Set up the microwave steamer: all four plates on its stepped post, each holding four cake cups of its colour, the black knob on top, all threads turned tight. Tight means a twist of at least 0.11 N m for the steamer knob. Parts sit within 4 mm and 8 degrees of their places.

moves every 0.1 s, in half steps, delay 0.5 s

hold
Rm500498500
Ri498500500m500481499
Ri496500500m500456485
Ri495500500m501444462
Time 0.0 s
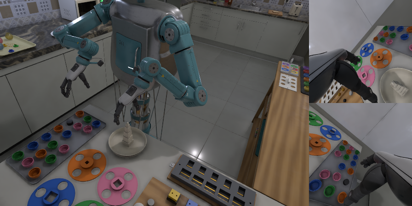C537 R415638446500600500433500426096t515488623i521606624m504606625e381596517 L483630400500600500567500574096t515512623i521394624m504394625e558624430

Ri496500500m502457456
Rm502480467
hold
Rm501498493
Rm500500495
B500500502
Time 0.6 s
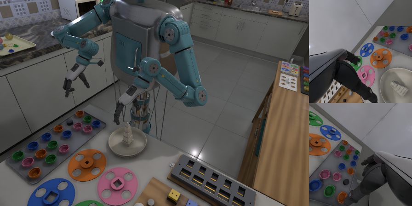C537 R415638446500600500433500426077t515488623i517605624m505554601e381596517 L483630400500600500567500574096t515512623i521394624m504394625e558624430

B500500507
B499499514
B499499521
B499499528
B499498535
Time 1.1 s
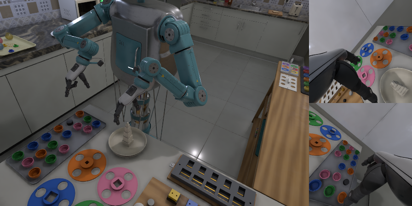C537 R415638446500600500433500426072t515488623i516605624m506543575e381596517 L483630400500600500567500574096t515512623i521394624m504394625e558624430

B498498541
B498498547
B498498552
B498497558
B497497563
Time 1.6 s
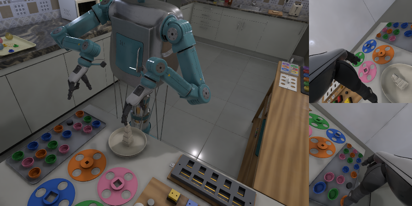C537 R420638441500600500439500421072t515488623i516605624m506544574e381596511 L492630400500600500562500579096t515512623i521394624m504394625e563624435

B497497567
B497497571
B497496575
B497496578
B497496580
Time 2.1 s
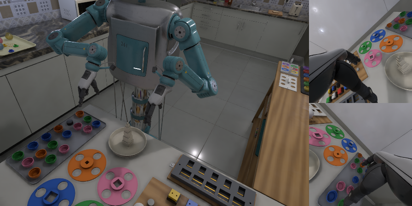C537 R436638430500600500455500411072t515488623i516605624m506544574e383596492 L514631404500600500545500589096t515512623i521394624m504394625e576624451

B497496581
B497496583
B497496584
B496496583
B496496582
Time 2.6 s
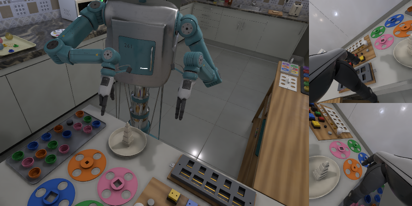C537 R461638420500600500482500402072t515488623i516605624m506544574e392596465 L543630417500600500518500598096t515512623i521394624m504394625e589624480

B497496581
B497496580
B497496578
B497497574
B497497571
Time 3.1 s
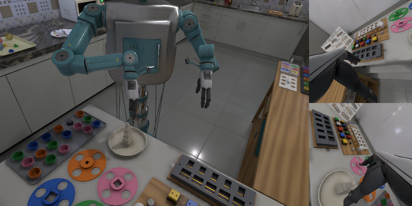C537 R491638418500600500514500401072t515488623i516605624m506544574e412596439 L570631441500600500486500599096t515512623i521394624m504394625e595624515

B497497567
B498497562
B498497557
B498497552
B498498546
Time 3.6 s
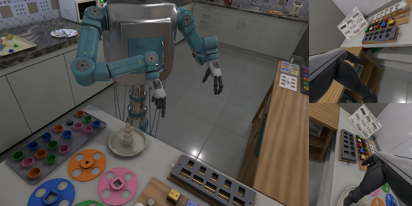C537 R518638425500600500542500409072t515488623i516605624m506544574e437596422 L587630470500600500458500591096t515512623i521394624m504394625e589624548

B498498540
B499498534
B499499527
B499499520
B499499513
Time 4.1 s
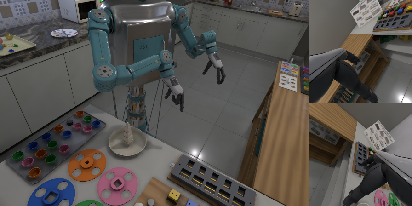C537 R537638435500600500561500421072t515488623i516605624m506544574e459596413 L594630494500600500439500579096t515512623i521394624m504394625e578624571

B500500507
hold
hold
hold
hold
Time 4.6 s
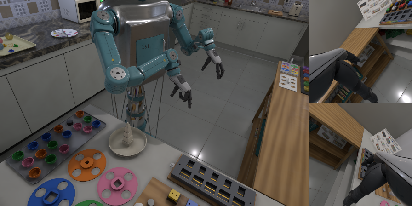C537 R545638441500600500569500428072t515488623i516605624m506544574e471596411 L596631506500600500431500572096t515512623i521394624m504394625e570624582

R488504490501506496500t500504501i500491501
R474510478500514490500t500509501i500486501
R457514467503520484500t500511501i500484501
R445518460502526481500t500513500i500494500
R440520456504528480500t500509500i500498500
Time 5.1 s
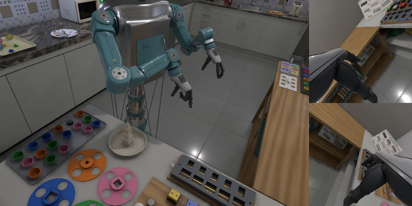C537 R546638441500600500570500429072t515488623i516605624m506544574e473596411 L596630507500600500430500572096t515512623i521394624m504394625e570624583

R439520455505530478500t500511501i500487500m500500499e411508489
R437520454503530477500t500503500i500496500m500499500e410502493
R439522455502530478500t500509500i500492500
R439522455504530480500t500500499i500504500m500500501
R439522455505530478500t500499500
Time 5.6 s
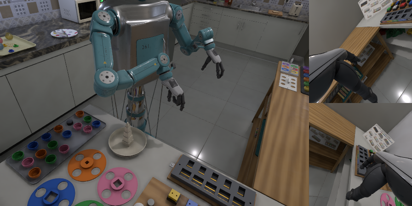C537 R537641434512599501557494418050t515501624i516590625m506544574e461599409 L596630507500600500430500572096t515512623i521394624m504394625e570624583

R439522455503530477500
R439522455502530478500
R439522455502530478500e433478510
R440522453503530477500
R440522453503530477500
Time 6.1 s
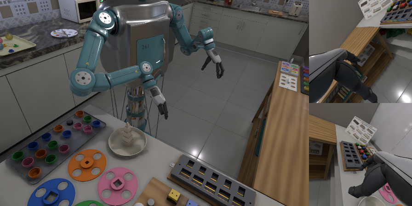C537 R521646422531595498531488406038t515510624i516583625m506543574e438601408 L596630507500600500430500572096t515512623i521394624m504394625e570624583

R439522455504530480500
R439522455504530480500
R440522456502530478500
R440522456503530477500
R442522458503530477500
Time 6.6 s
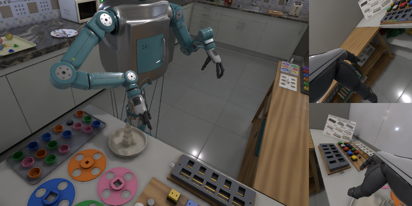C537 R506651410549587490502488401043t515507625i516586625m506544575e419597411 L596630507500600500430500572096t515512623i521394624m504394625e570624583

R445520460502528481500
R454518465503524484500
R463514472501520486500e475506521
R469512477502516488500e468518533
R479508488501510493500e474516528
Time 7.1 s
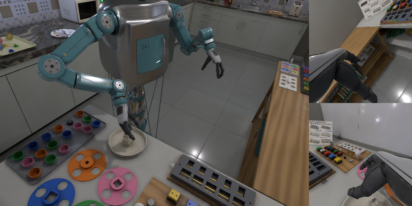C537 R491656398561576478474493404043t515507625i516586625m506544575e407591415 L596631507500600500430500572096t515512623i521394624m504394625e570624583

R492502494e490508512
Re497502503
hold
hold
R499504502 L500502500
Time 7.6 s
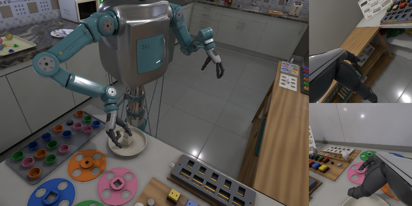C537 R481660390566569468456500410043t515507625i516586625m506544575e400591420 L596631507500600500430500572096t515512623i521394624m504394625e570624583

R500514500e488530518 L500514500e505510504
R502530501e478562539 L500532500e511522506
R500542503502500501500e472584557 L500542500e514532509
R502538501e472596578 L500538500e515530507
R501528498e476608615 L501526498e521508515
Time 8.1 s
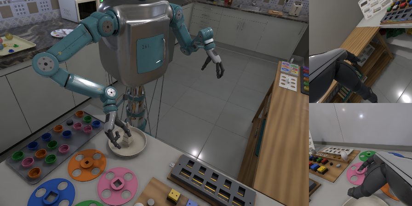C537 R480660390566568467456500410043t515507625i516586625m506544575e399592421 L596630507500600500430500572096t515512623i521394624m504394625e570624583

R497510497498500499500e488598632 Le526484522
Re498556591 L502502501
R497498497
hold
hold
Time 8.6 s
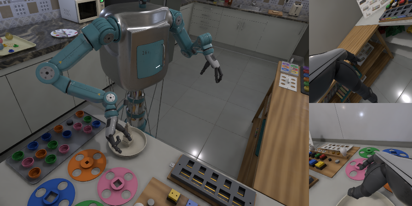C537 R481669390565569469456501410043t515507625i516586625m506544575e394608433 L596639507500600500430500572096t515512623i521394624m504394625e572629585

R500476500
R494456498
R468470476
R440496451e467446483
R420516434e466444488
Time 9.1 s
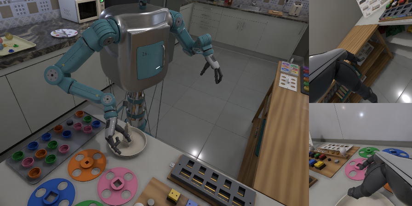C537 R480669389566568468456500410043t515507625i516586625m506544575e393621450 L596640507500600500430500572096t515512623i521394624m504394625e575627588

R415522430e474456497
R414526432e483480514
R414526432e489490514
R411526432e495492503
R412526431499502502500e498492493
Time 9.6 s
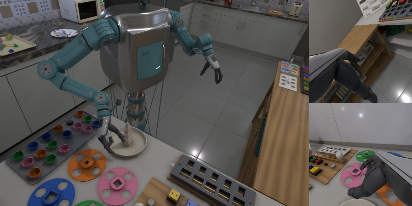C537 R472664383566568468456500410043t515507625i516586625m506544575e388613448 L596640507500600500430500572096t515512623i521394624m504394625e575627588

R414526432e503496487
R414526432e508500481
R414526432
R414526432
R417524434
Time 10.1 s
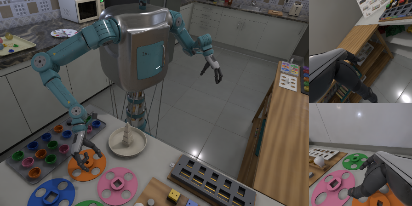C537 R449671365566568468456500410043t515507625i516586625m506544575e383606449 L596640507500600500430500572096t515512623i521394624m504394625e575627588

R423522439
R438518452
R455514466
R476508483
hold
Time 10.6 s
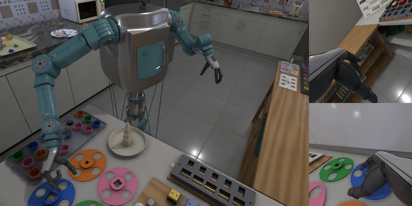C537 R427678347566568468456500410043t515507625i516586625m506544575e386607443 L596640507500600500430500572096t515512623i521394624m504394625e575627588

R498500499500502500500
R500500500
hold
R500506500
R500516500
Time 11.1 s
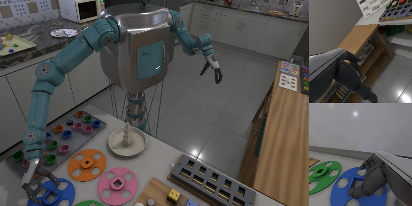C537 R415681338566568468456500410043t515507625i516586625m506544575e393611436 L596640507500600500430500572096t515512623i521394624m504394625e575627588

R503524500
R503526500
R503526500t500505500i500494500
R502524501t500511500i500489500
R502518501t500504500i500496500m500500499
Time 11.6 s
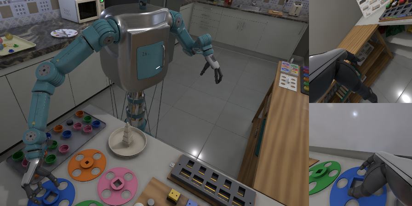C537 R415682338566568467455500411043t515507625i516586625m506544575e393611436 L596640507500600500430500572096t515512623i521394624m504394625e575627588

Rt501514499i501486499m500500497
Rt500525495i502476495
Rt501533492i503468491m500500497
Rm500500497
Rt501535491i503465490m500500497
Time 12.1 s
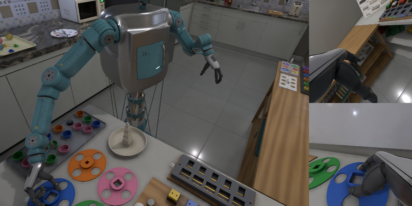C537 R415689338566568467455500411034t516512625i516579625m506544575e398617435 L596640507500600500430500572096t515512623i521394624m504394625e575627588

Rt501533491i503467490m500500497
R500500500t501530493i503470492m500500497
R498482499500498500500t501526494i503474494m500500497
R503458503500494500500t500523495i502477495m500500497
R521446522500482500500t500520496i501479496m500500497
R541448544500472500500t501519497i502481497m500500497
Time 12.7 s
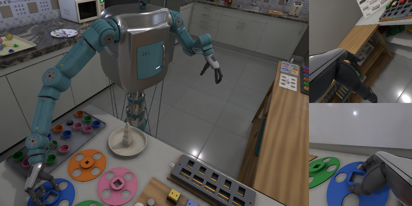C537 R415689338566568467456500410031t516515625i515577625m506544569e399617434 L596640507500600500430500572096t515512623i521394624m504394625e575627588

R557452562500466500500t501518497i502482497m500501498e453458532
R567452570500462500500t501517497i502483497m500501498
R569452574500460500500t501519497i502481496
R569452574500460500500t501521496i502478495
R569454574501460498500t502524496i503476495
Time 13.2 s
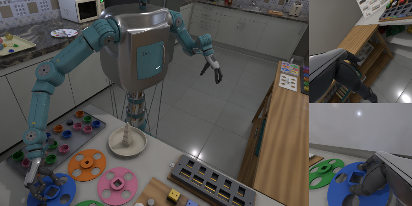C537 R418681341568568473463500407031t515514624i515578625m506544565e393611436 L596640507500600500430500572096t515512623i521394624m504394625e575627588

R571454574500460497500t502525495i503475494
R571454574500460497500
R570454575500460500500t502526495e489464501
R570454575500460500500e492476504
R571454574501462498500e493492512
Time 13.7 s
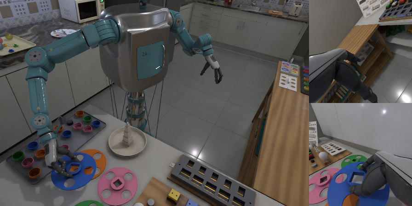C537 R435669360572569497496500400032t515514624i515577625m506545563e382599443 L596640507500600500430500572096t515512623i521394624m504394625e575627588

R570454573501462498500e495502512
R570452573500460500500e498502506
R571452574500460500500e502500494
R570456573501462498500e505496484
R559464561501462498500e512508479
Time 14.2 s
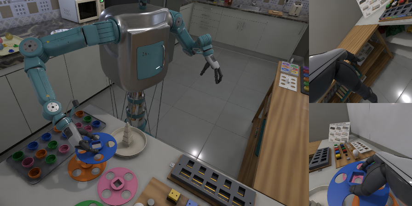C537 R454657381569569522530499405032t515514624i516577625m506545563e378589444 L596640507500600500430500572096t515512623i521394624m504394625e575627588

R547472546500462500500e517514473
R543490543500464500500
R543510543500468500500
R532526531501476498500
R515534513501484498500
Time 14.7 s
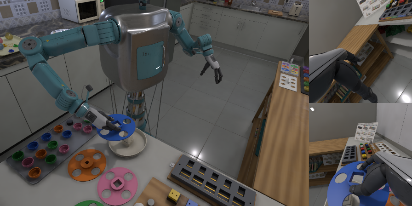C537 R471645401558569544561500421032t515514624i516577625m506545563e378588444 L596640507500600500430500572096t515512623i521394624m504394625e575627588

R503526503
hold
Rt503526495i501475494
hold
hold
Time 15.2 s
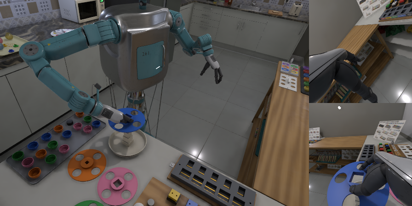C537 R481646411544568558580500440032t515514624i516577625m506545563e383589434 L596640507500600500430500572096t515512623i521394624m504394625e575627588

R503518500503502503500t503525495i503476495
R503538500506504505500t502524495i504477495
R503554500t501523496i503478496
R500562500
R498566499500500500500
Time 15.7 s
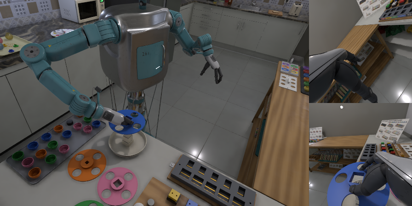C537 R481649411543568559581500442032t516514624i514577625m506545563e385590432 L596640507500600500430500572096t515512623i521394624m504394625e575627588

R498566499
R500558500t500522496i503479496
R502546501
R500526500
R500510500t501521496i503480496
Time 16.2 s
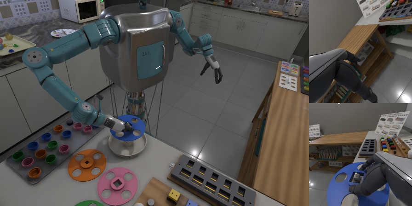C537 R481661411542567561580503440032t516514624i514577625m506545563e388593429 L596640507500600500430500572096t515512623i521394624m504394625e575627588

hold
hold
Rt501522496i503478495
R499500502500498497500
R497502503498494493500
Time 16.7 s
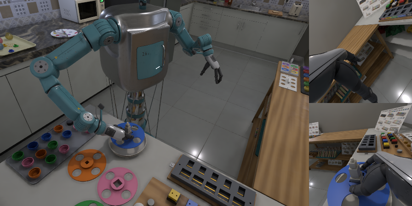C537 R481672411542567561580503440032t515514624i514578625m506545563e391603431 L596640507500600500430500572096t515512623i521394624m504394625e575627588

R499506502498494493500t501524496i502477495
R500508500
R500510500t501525495i502476494
R500510500
R499512502
R500512500t501524495i503477495
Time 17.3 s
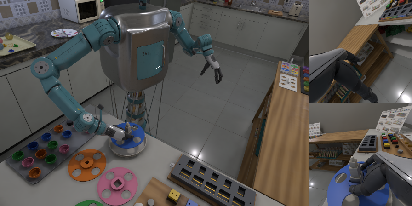C537 R481672412543567561581501442032t515514624i515577625m506545563e392605432 L596640507500600500430500572096t515512623i521394624m504394625e575627588

R500510500
R498510499
R498510499
R500512500t501523496i503477496
R500510500
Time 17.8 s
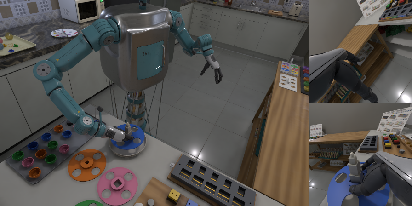C537 R481675412543566561582499443032t515514624i514577625m506545563e393608433 L596640507500600500430500572096t515512623i521394624m504394625e575627588

R500510500
R500510500t500511499i501488499
R500510500t501500500i499500500
R499508502t500499500i500501500
Rt500499500i500501500
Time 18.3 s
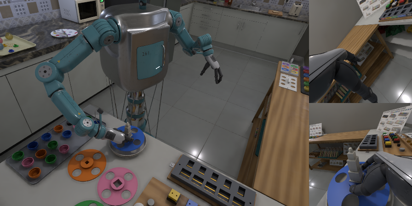C537 R481678412543566561582500443032t515515624i515578625m506545563e394610434 L596640507500600500430500572096t515512623i521394624m504394625e575627588

R500502500t500498500i500501500
Rt500497500i500502500
Rt500493500i500507500m500499504
Rt500495500i501506500m500499506
hold
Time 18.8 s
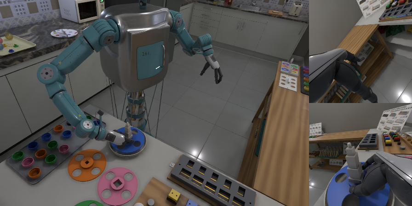C537 R481680412543566561582500443034t515513624i514580626m506545563e395612434 L596640507500600500430500572096t515512623i521394624m504394625e575627588

R500496500m500500506
R498476499t501500500m500500506e490486500
R498454499m500500505
R500432500t500501500m500500503
R500418500
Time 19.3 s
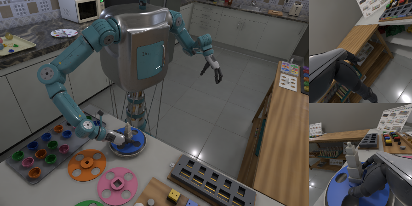C537 R481681412543566561582500443042t515507624i514586626m506544566e395612434 L596640507500600500430500572096t515512623i521394624m504394625e575627588

R500412500
R502412501e478432489
R503410503e479446501
R502410501
R502412501
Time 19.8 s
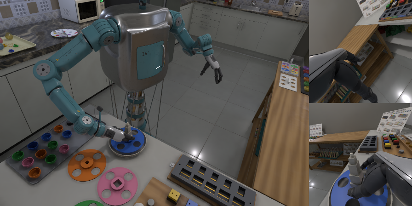C537 R481672411543567561582500443043t515507624i515587626m506544574e392606433 L596640507500600500430500572096t515512623i521394624m504394625e575627588

R500416500e480494528
R500432500e485504524
R498450499e493506515
R500474500e495498506
Re499500502
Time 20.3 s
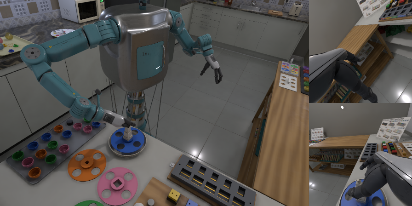C537 R481649412543567561582500443043t515507624i515587626m506544574e386589431 L596640507500600500430500572096t515512623i521394624m504394625e575627588

hold
hold
hold
R500498500
R503496500498500499500
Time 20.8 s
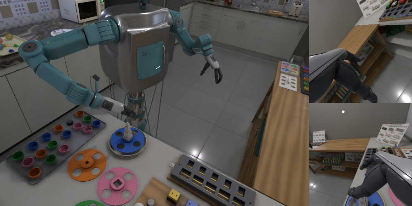C537 R481634412543567561582500443043t515507624i515587626m506544574e383588435 L596640507500600500430500572096t515512623i521394624m504394625e575627588

R506492499497498495500
R510488500492496491500e501500498
R516482500490494487500e500498497
R520474501488494483500e502496494
R524468499484494479500e501496496
R528464497481494476500e502498494
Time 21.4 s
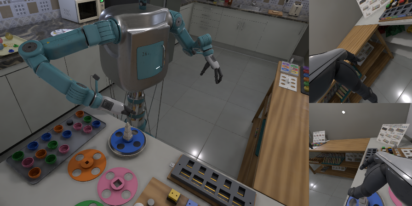C537 R481633412543567561582499443043t515507624i515587626m506544574e383588435 L596640507500600500430500572096t515512623i521394624m504394625e575627588

R529460496477496474500e505502494
R531456494476496473500e505504494
R532450493473498470500e505502494
R532448490470502470500e505500494
R533448485469504472500e505498491
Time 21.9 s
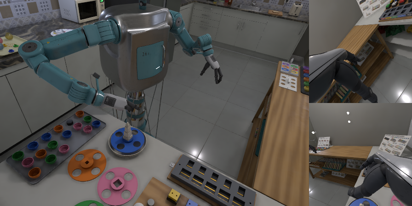C537 R486628411549567556583483448043t515507624i515587626m506544574e383588434 L596640507500600500430500572096t515512623i521394624m504394625e575627588

R531448481467508473500e505496491
R529448477466512475500e506500492
R526452472465516476500e505502494
R524456465466520482500e506504492
R517462457466528488500e504500495
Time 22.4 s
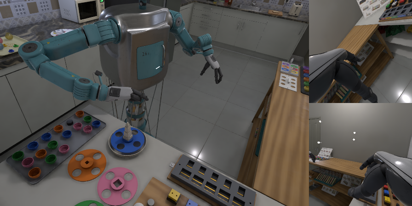C537 R494616409564564542577452457043t515507624i515587626m506544574e384588433 L596640507500600500430500572096t515512623i521394624m504394625e575627588

R507474444470534496500e500502500
R495490434474540507500e496506505
R475508423480548518500e495512512
R451534418490554531500e492514519
R426562426502552545500e487520528
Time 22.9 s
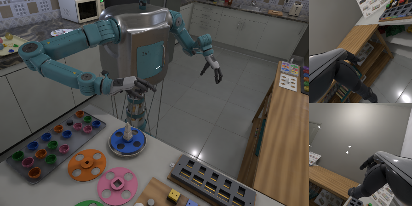C537 R502602401580558515560426469043t515507624i515587626m506544574e386587430 L596640507500600500430500572096t515512623i521394624m504394625e575627588

R403580444511546553500e482522537
R389586468519538559500e481524542
R377586495525526561500e481526549
R371576521527514558500e482528557
R373564541527500553500e484532564
